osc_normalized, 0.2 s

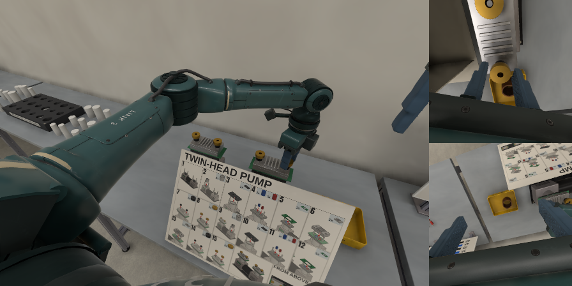R 394 -136 479, 0 0 -100, 0 100 0, 110. L 547 32 216, 0 0 -100, 95 -30 0, 37. Base. Head 29 40. Camera 104 41 610, 67 37 -64, 48 -88 0

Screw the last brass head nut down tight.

[0.000, 0.000, 0.000, 0.000, 0.000, 0.000, -1.00, 0.002, 0.001, -0.002, -0.004, -0.008, 0.649, 0.32, 0.000, 0.000, 0.000, 0.000, 0.000]
